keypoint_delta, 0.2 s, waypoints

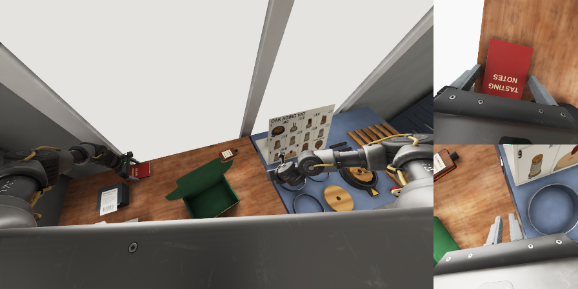R 286 736 292, -2 93 38, 98 -5 18, 16. L -479 824 345, 32 94 7, 24 -1 -97, 103. Base. Camera 848, 0 84 54, 100 0 0

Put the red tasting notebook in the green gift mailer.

R500500500 L501504500499501505501500496 B500500500
